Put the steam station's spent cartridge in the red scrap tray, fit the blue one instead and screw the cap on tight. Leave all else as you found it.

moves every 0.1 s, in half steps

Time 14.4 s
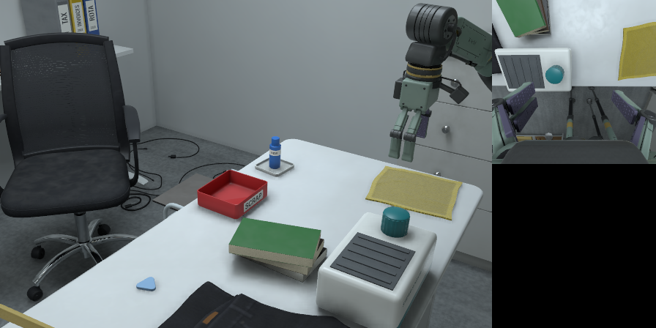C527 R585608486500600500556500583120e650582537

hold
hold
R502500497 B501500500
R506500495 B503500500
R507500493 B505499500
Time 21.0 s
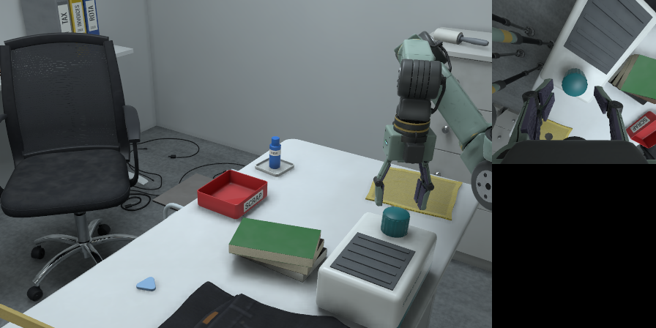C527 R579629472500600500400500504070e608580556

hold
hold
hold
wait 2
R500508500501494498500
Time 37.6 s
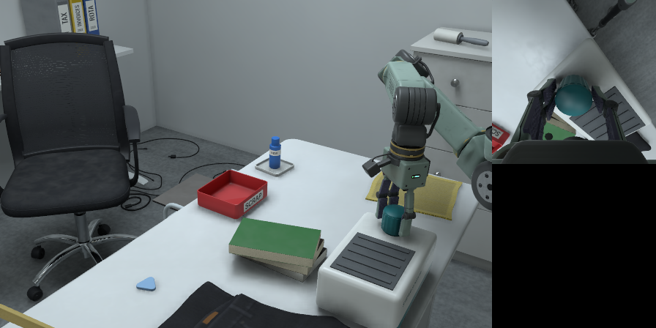C527 R578642472500600500525500403061e599592559

R500500500500614500500e498502499
R500500500500614500500e503496500
R500500500500614500500e500498500
R500500500500582500500e498502499
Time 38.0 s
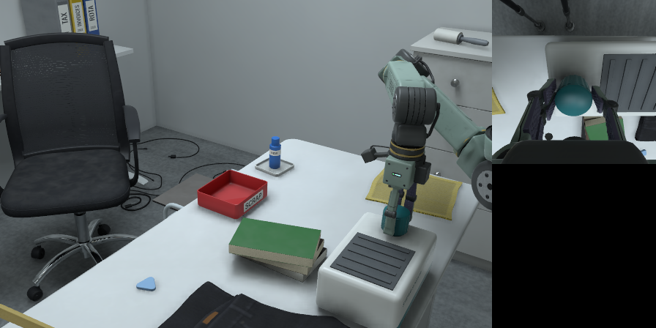C527 R579642472500600500436500423061e599591559

R500502500500538500500
hold
R500500500500500500481
hold
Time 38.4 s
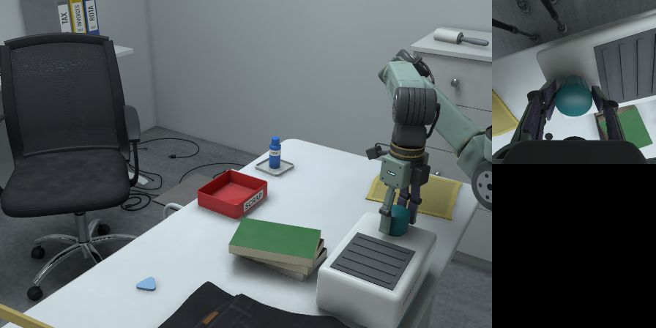C527 R579642472500600500424500435060e599591559

hold
hold
hold
hold
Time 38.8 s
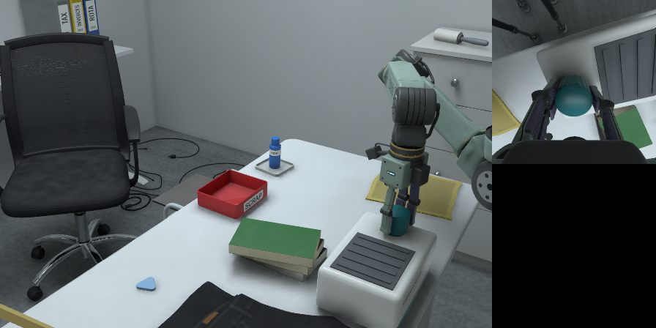C527 R578642472500600500424500435052e599591559

hold
hold
hold
R500498500500472500500
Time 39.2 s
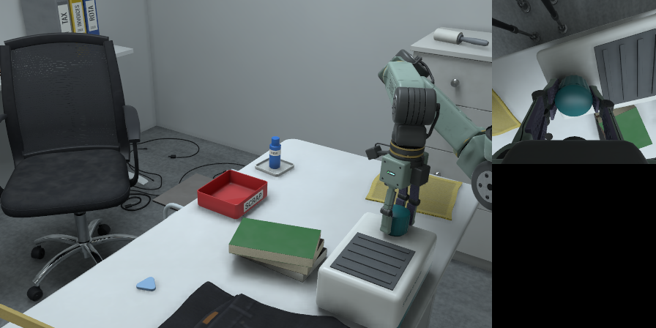C527 R578642472500600500424500435052e599591559

R500498500500426500500e460550498
R500496500500398500500
R500496500500388500500e471536496
R500496500500386500500e492508497
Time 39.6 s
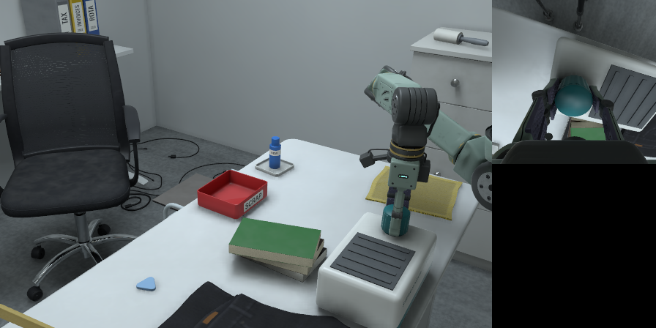C527 R579642472500600500480500402051e591601559

R500494500500388500500e501496498
R500494500500390500500e504492501
R500494500500388500500e503494500
R500494500500386500500e494504498
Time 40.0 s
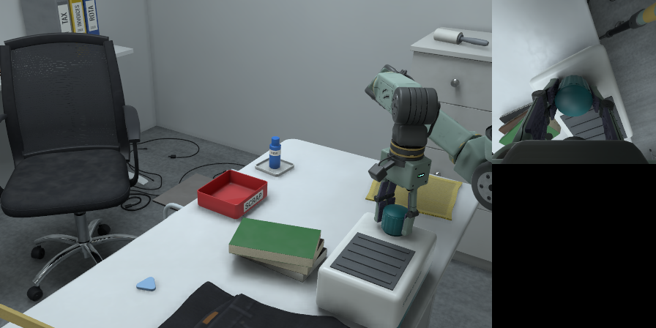C527 R579642472500600500560500420051e592601559

R500494500500388500500e497502500
R500494500500386500500e498500499
R500494500500386500500e501498498
R498494499500386500500e503492500
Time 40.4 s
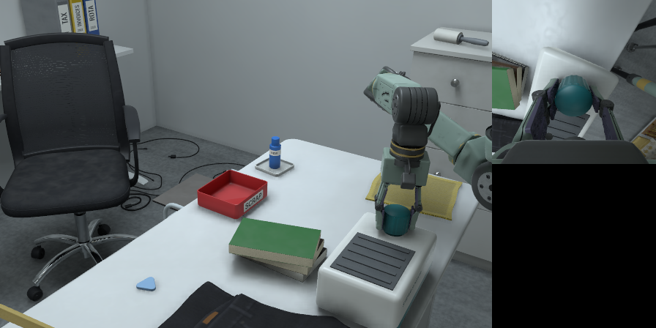C527 R579642472500600500600500491051e591602559

R498494499500390500500e501494498
R498494499500388500500e503494500
R498494499500386500500e498500499
R498494499500388500500e498498499
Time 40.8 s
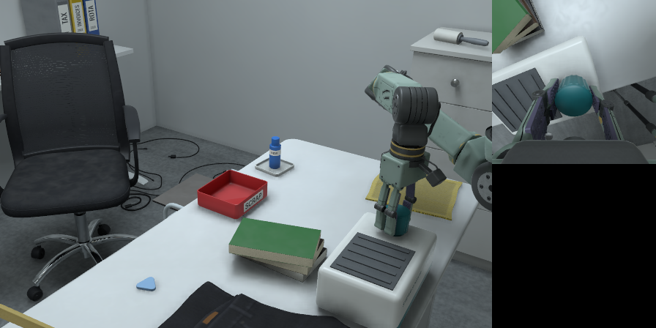C527 R579641472500600500581500559051e592601559

R498494499500384500500e498498499
R498494499500388500500e500496497
R498494499500388500500e503492500
R498494499500390500500e501494498
